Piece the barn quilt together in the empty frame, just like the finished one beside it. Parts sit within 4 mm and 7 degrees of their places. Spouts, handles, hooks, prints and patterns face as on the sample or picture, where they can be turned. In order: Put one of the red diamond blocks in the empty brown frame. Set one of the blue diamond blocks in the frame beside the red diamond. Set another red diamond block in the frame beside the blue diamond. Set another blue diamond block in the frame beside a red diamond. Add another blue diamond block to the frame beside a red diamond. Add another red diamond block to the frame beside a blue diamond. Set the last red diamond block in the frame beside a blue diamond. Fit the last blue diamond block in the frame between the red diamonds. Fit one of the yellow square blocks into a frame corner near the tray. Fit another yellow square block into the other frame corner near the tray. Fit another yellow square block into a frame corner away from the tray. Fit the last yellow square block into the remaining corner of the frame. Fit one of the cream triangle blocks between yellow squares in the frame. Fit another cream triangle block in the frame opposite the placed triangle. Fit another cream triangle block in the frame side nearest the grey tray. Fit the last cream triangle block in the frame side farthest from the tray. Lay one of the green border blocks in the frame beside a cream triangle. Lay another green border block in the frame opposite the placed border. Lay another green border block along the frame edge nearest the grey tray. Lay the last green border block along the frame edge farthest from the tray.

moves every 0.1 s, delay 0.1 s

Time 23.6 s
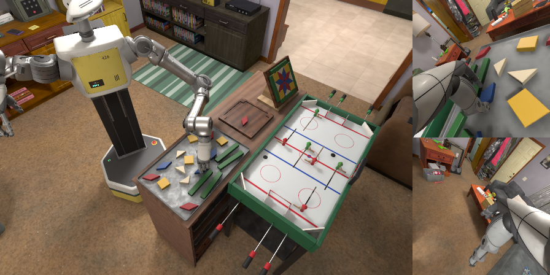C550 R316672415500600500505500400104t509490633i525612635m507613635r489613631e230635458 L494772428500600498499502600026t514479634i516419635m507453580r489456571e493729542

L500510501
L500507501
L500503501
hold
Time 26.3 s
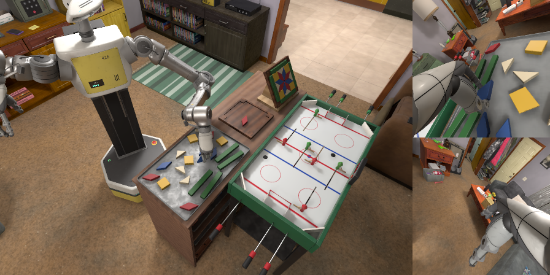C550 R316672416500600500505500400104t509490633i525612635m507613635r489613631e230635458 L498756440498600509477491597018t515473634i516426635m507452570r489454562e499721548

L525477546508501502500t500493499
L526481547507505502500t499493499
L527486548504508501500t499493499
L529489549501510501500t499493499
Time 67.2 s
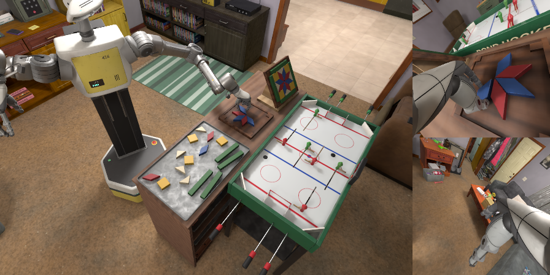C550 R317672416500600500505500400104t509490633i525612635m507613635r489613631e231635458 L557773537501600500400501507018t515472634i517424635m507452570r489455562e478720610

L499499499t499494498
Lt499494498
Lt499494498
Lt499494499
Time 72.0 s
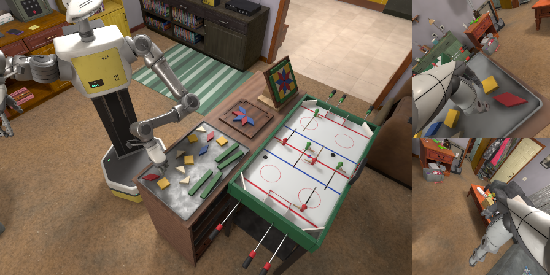C550 R316672415500600500505500400104t509490633i525612635m507613635r489613631e230635458 L436764417500600501434499576024t514477634i517421635m507453580r489457571e472735505

L474510498
L484509499499500500500
L492506500
L498503502
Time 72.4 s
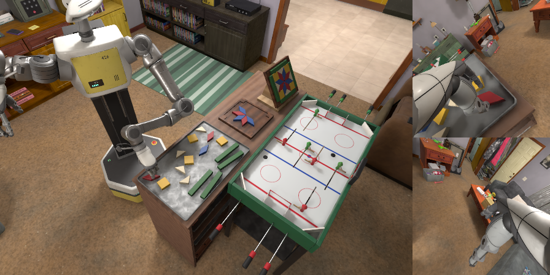C550 R316672415500600500505500400104t509490633i525612635m507613635r489613631e230635458 L428768416501600499434502575024t514477634i517421635m507453580r489457571e467737502

hold
hold
L500499501
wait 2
L502499501
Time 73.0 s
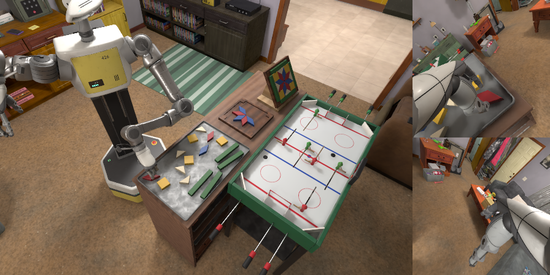C550 R316672415500600500505500400104t509490633i525612635m507613635r489613631e230635458 L428769416501600499434501575024t514477634i517421635m507453580r489457571e467737503

hold
hold
hold
L500504501t500502500i500498500
L500509501
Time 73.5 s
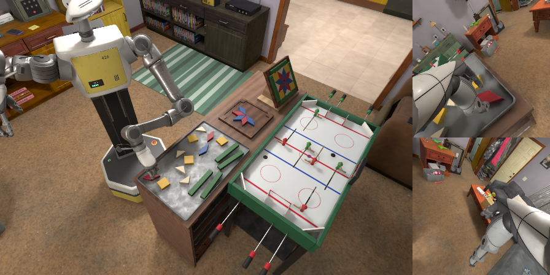C550 R316672415500600500505500400104t509490633i525612635m507613635r489613631e230635458 L429769416501600499434501575025t514478634i517421635m507453580r489457571e467738503

L500511501
L500511502
L501510502
L501507501
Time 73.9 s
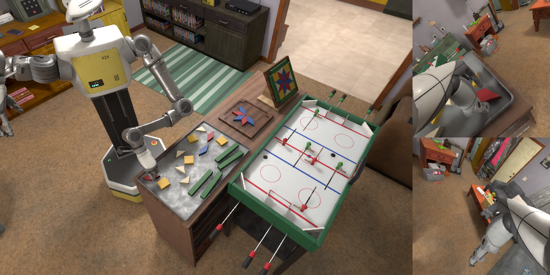C550 R316672415500600500505500400104t509490633i525612635m507613635r489613631e230635458 L429774416501600499434501575027t514479634i517419635m507453580r489457571e466739505

L500503501
hold
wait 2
Lt500497500i499503500
Lt501495500i500504500
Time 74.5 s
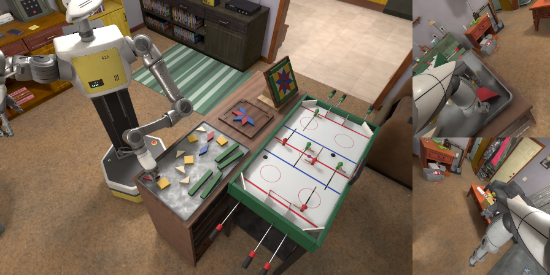C550 R316672415500600500505500400104t509490633i525612635m507613635r489613631e230635458 L428775416501600499434501575027t514479634i517419635m507453580r489457571e466740505

Li500504500
Lt500497500i500504500
Lt501497500i500504500
Li500504500
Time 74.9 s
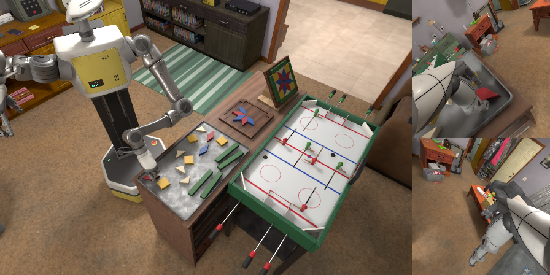C550 R316672415500600500505500400104t509490633i525612635m507613635r489613631e230635458 L428775416501600499434501575020t514474634i516424635m507453580r489457571e466740505

Lt500499500i500502500
Lt500495499i501506499m500500497r500500498
Lt500494499r500500497
Lt500493499i500508498m500500496r500500497
Lt500493499m500500497r500500497
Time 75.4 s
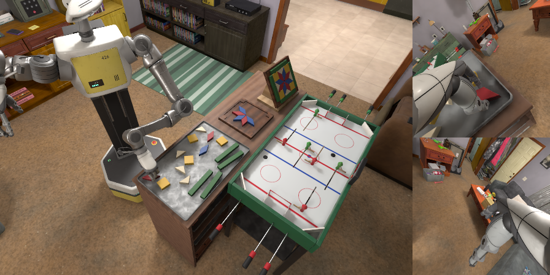C550 R316672415500600500505500400104t509490633i525612635m507613635r489613631e230635458 L428775416501600499434501575018t515474634i517426635m507453578r489457569e466740505

Lt500493499m500500497r500500497
Lt500493499i501506499m500500497r500500497
L502495501t500493499m500500497r500499497
L506486501e507493497
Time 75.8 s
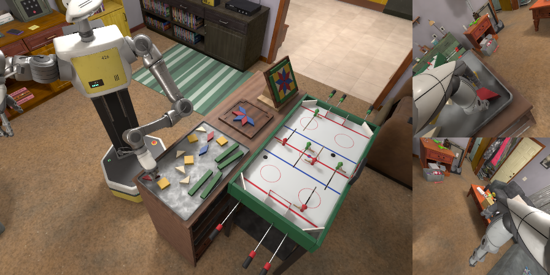C550 R316672415500600500505500400104t509490633i525612635m507613635r489613631e230635458 L428775416501600499434501575018t515474634i516426635m507452573r489457565e466739505

L514476502501501501500t500493499m500500497r500499498e514488497
L524469503502503502500e521483500
L533464503502504502500t500493499m500499498r500499499
L541462505503505502500
